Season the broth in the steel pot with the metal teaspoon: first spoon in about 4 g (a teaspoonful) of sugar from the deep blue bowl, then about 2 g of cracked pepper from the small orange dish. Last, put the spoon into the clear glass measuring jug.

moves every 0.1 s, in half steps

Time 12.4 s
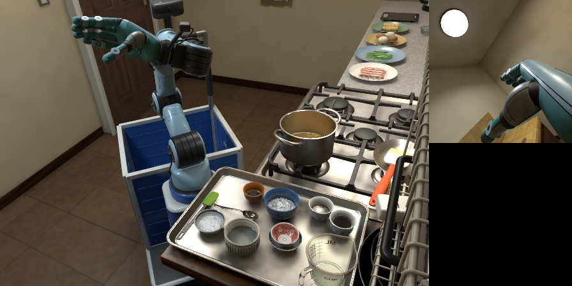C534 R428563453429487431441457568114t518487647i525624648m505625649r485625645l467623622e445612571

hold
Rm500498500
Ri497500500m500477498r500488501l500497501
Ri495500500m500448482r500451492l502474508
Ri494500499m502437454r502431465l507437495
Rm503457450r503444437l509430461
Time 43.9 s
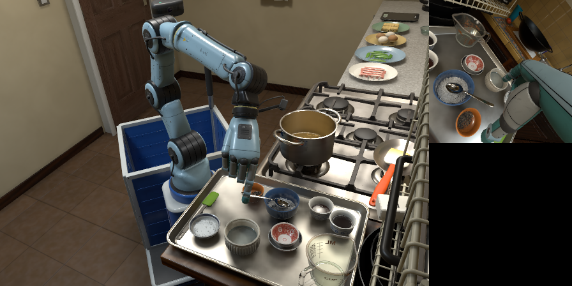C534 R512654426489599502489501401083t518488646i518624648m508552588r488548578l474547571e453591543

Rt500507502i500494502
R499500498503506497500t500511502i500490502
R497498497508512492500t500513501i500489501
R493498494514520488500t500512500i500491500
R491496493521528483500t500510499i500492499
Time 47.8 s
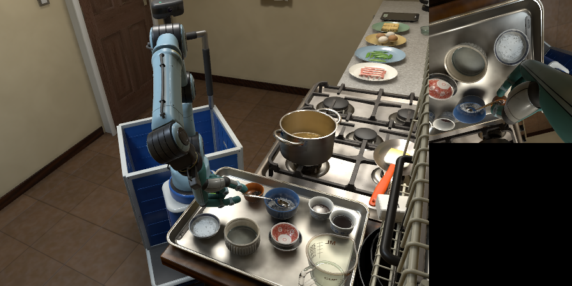C534 R506664423587542524455589505010t518536648i518575649m508552588r488548578l475547571e462590518

hold
hold
hold
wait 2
R507504501499500498500
R517510504500498496500
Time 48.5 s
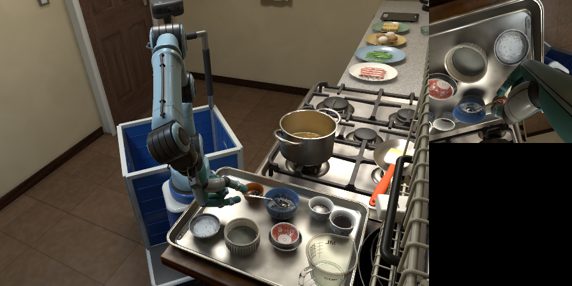C534 R506664423587542524455589505010t518536648i518575649m508552588r488548578l475547571e462590518

R526518506500498494500
R534522508499496492500
R532520509499496492500
R526516506
R517510504500498496500
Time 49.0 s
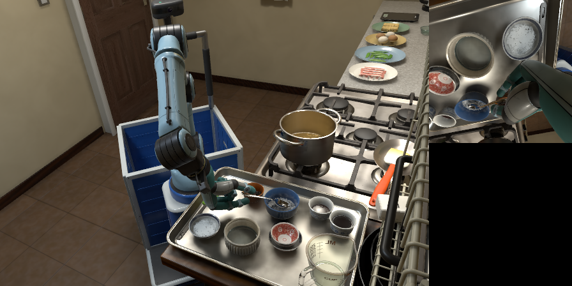C534 R512667425589538526460591504010t518536648i518575649m508552588r488548578l475547571e462590518

hold
R503504501
hold
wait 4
Ri500499500
Rt500504500i500495500
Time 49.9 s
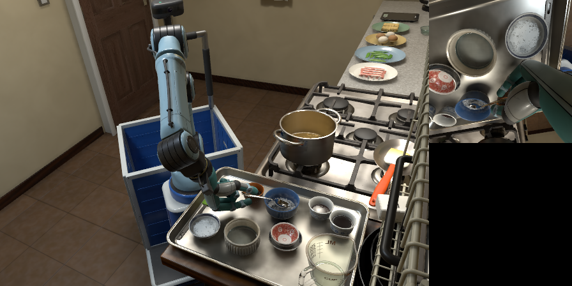C534 R513668425589537527461592504010t518536648i518575649m508552588r488548578l475547571e462591517

hold
Rt500504500i501494500
Rt500503500i501494500
Rt500503500i501494500
Rt500503500i501494500
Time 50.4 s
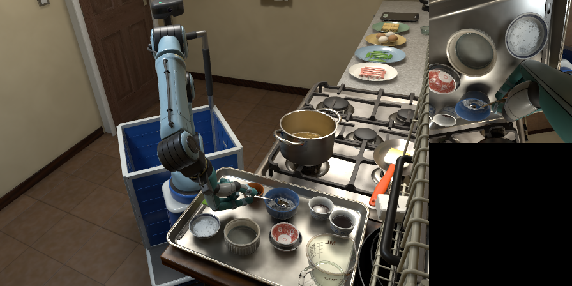C534 R513668425589537527461592504000t518541648i519566650m508552588r488548578l475547571e462591517

Rt500504501i501495500
hold
Rt500505500
Rt500504498i500495498
Rt501514495i502485495m500500498r500501498l500500498
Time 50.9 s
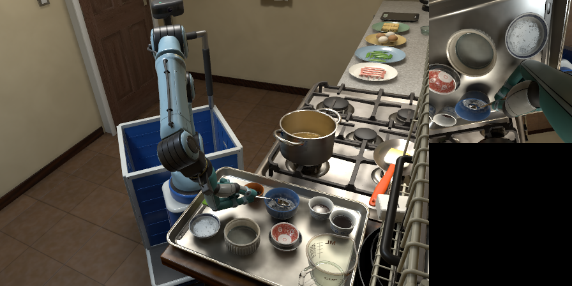C534 R513668425589537527461592504000t518545649i520562650m508552588r488548578l475547571e462591517

Rt502523491i504476490m500500496r500500496l500500497
Rt503526489i505473487l501500497
Rt503529488i505473487m500500496r500500497l501501497
Rm500500496r500500497l501501497
Rt504528489m500500496r500500497l500500497
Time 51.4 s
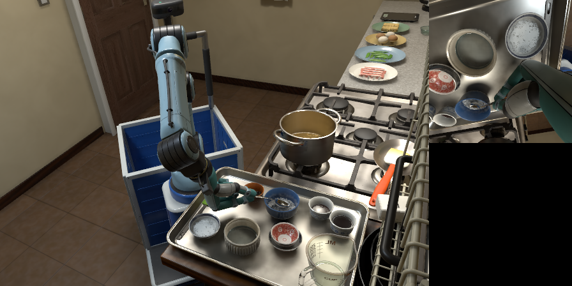C534 R513668425589537527461592504000t517546648i520560649m508552582r489548573l475548566e462591517

Rm500500496r500501497l500500497
Rm500500496r500501497
Rm500500497r499501497l500501497
Rm500501497r499501497
hold
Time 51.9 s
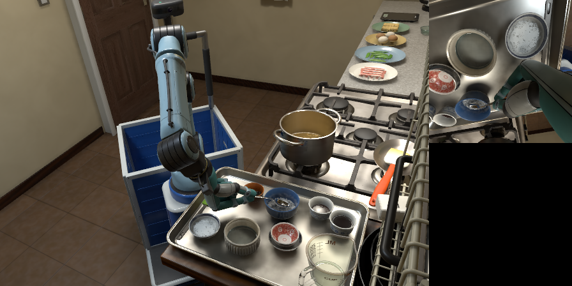C534 R513668425589537527461592504000t517547648i520560649m508552577r488549569l475548562e462591517

Rm500501498r500502499l500501499
R500494500499500503500
R498484501501502508500
R498468501503502518500
R497450503505502528500
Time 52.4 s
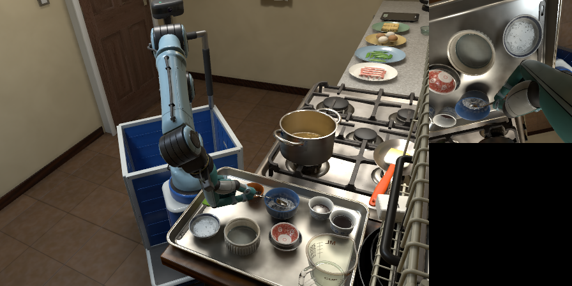C534 R513665425587542526455589505000t517547648i520560649m508554574r488551567l474549561e462590518

R499436503507500538500
R501432502508500544500
R506438500506500547500
R511450500506500547500
R517462499506500547500t505527488r499501499
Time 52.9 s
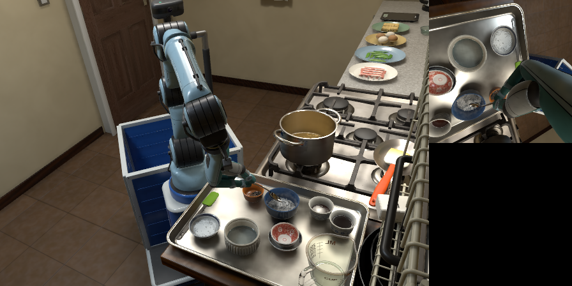C534 R513654426570565528430571509000t517547648i520560649m508554574r488551567l474549561e465588516

R519472499506500547500
R520482496507500543500
R516496498505500533500
R510510498
R503524501501500502500
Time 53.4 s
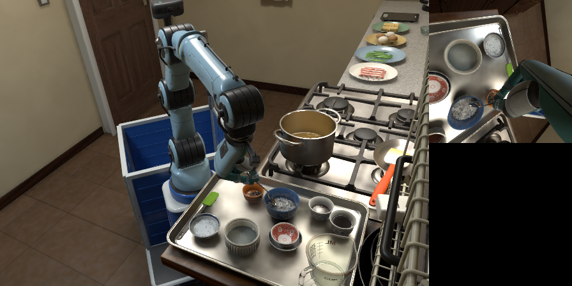C534 R515653425553579531415552511000t517547648i520560649m508554574r488551567l474549561e470588509

R496532502499500487500
R492534501497500473500
R492534501496500463500
R492536501493500457500
R496536502492500456500e478510531
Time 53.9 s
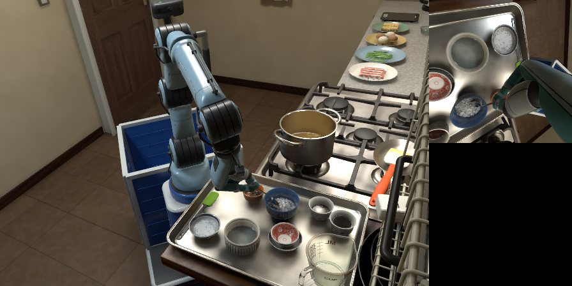C534 R515660425568567529428569510000t517547648i520560649m508554574r488551567l474549561e467588513

R502534499494500459500
R508532499494500464500
R510530498494502466500
R508526499495502467500t506527489
R502524499496502469500
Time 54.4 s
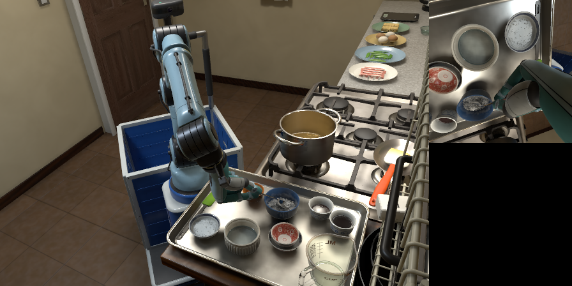C534 R517666425583548527448585507000t518547648i520560649m508554574r488551567l474549561e464590516

R497516499496500469500
R496510502496500474500
R494506500496500476500
R494500502496500476500
R492494501497500477500
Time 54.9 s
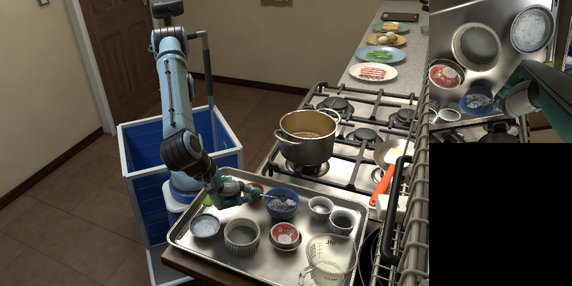C534 R517667425591533526465594505000t518546648i520560649m508554574r488551567l474549561e462591517

R492486501496500480500
R489478500497500482500
R486472502498500484500
R484468502498500486500
R484468502
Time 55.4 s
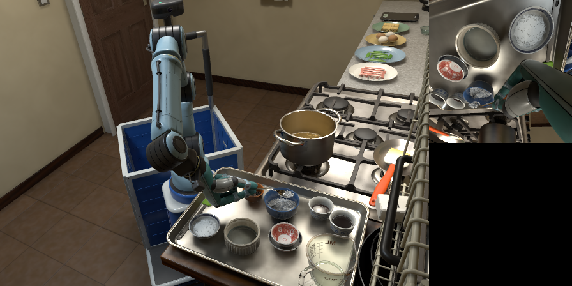C534 R514661425594522525477597503000t518546648i520560649m508554574r488551567l474549561e461591519

R486474503500500494500
hold
hold
hold
hold
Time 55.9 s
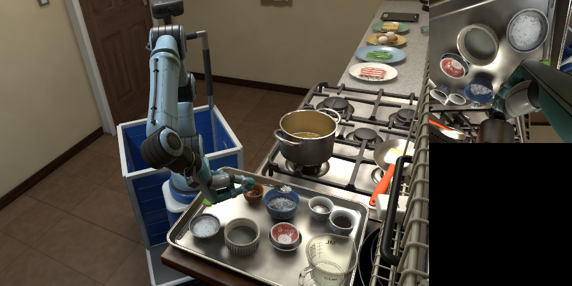C534 R513659426595520525478598503000t518546648i520560649m508554574r488551567l474549561e461591520

hold
hold
R503490503500498500500
R506478510500496500500
R513454521501494502500
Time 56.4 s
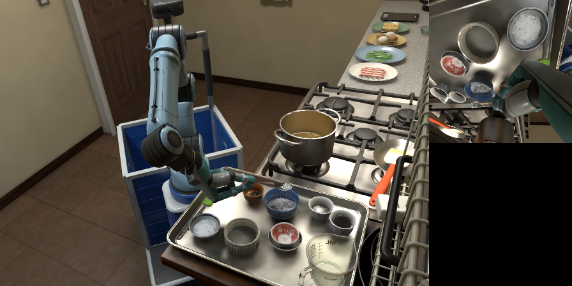C534 R513657427594520527478598503000t518546648i520560649m508554574r488551567l474549561e461591520

R517432532499490503500
R524414542500486504500
R526404548500484504500
R530402552500484504500
R533408558500484504500i505474488
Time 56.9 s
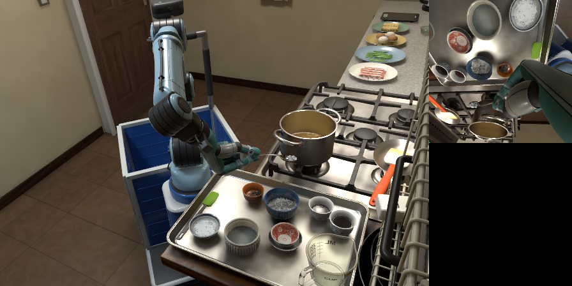C534 R518639436591523535475597500000t518546648i520560649m508554574r488551567l474549561e461588527

R541422568500482506500
R547440576500482506500
R551462583500480506500
R554478588499482507500
R556488589499482507500
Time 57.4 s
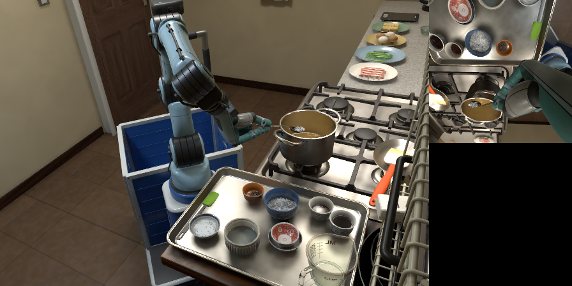C534 R528630453584528546470595497000t518547648i520560649m508553574r488551567l474549561e460587536

R556492587499482507500
R549492573492480506500
R541492552483478507500
R529492529472476505500
R522490511464474506500
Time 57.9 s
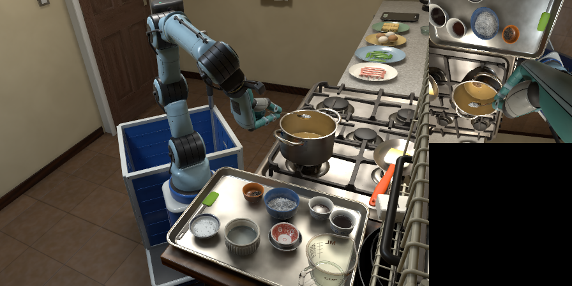C534 R536629465576536553467593485000t518547648i520560649m508553574r488551567l474549561e457587542

R515490500459472506500
R516490496457472507500
R514488497457474505500
R515488500458474504500
R516488502458474504500
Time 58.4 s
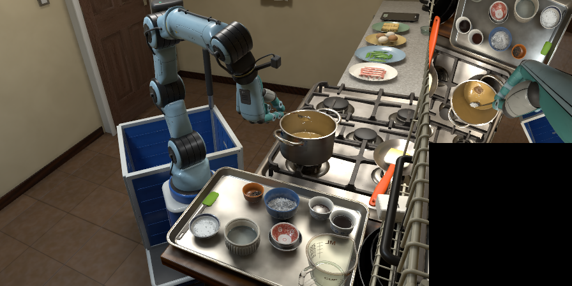C534 R539627465564555554469582452000t518547648i520560649m508553574r488551567l474549561e454587544

R516488502459474506500
R515488505457474507500
R516488507457474505500
R516488508457474505500
R515488511457474505500
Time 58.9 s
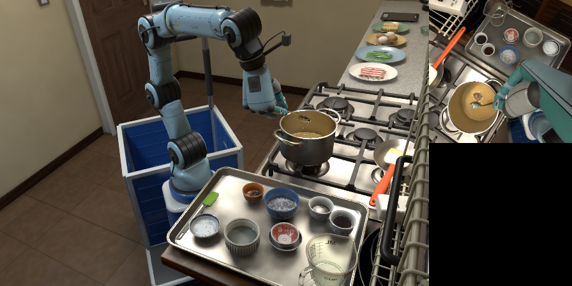C534 R542626465550574545479560423000t518547648i520560649m508553574r488551567l474549561e449588548

R516490513458474504500
R515490515458474504500
R515492515458474504500
R516492517457474505500
R514492518457474505500
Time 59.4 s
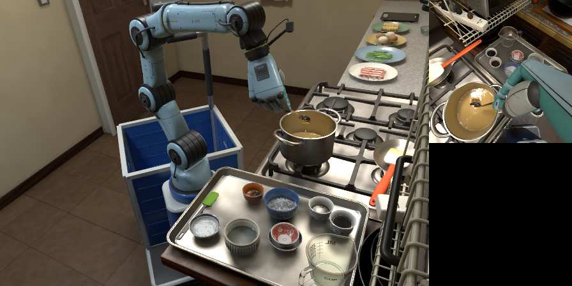C534 R545625467540587529494534406000t518547648i520560649m508553574r488551567l474549561e441589551

R515494520459474506500
R512494519465476504500
R509498516471482503500
R505498511481488501500
R502498506
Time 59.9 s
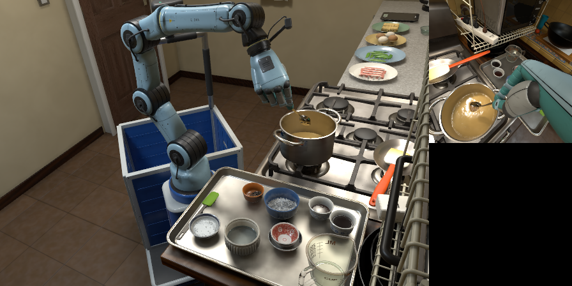C534 R546624470534593515506514401000t518547648i520560649m508553574r488551567l474549561e433592552

hold
hold
hold
hold
hold
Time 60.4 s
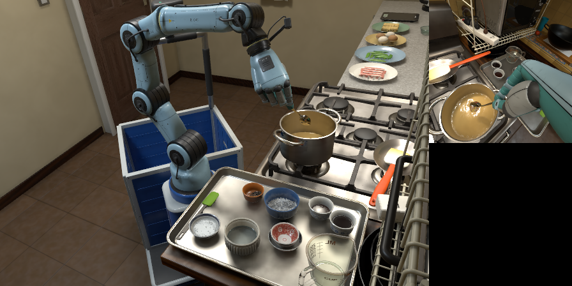C534 R546624470534593514507512401000t518547648i520560649m508553574r488551567l474549561e433592553

hold
hold
hold
hold
R500500500
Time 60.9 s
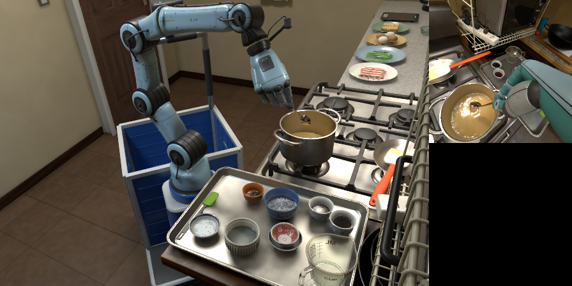C534 R546624470534593514507512401000t518547648i520560649m508553574r488551567l474549561e433592553

hold
hold
hold
hold
hold
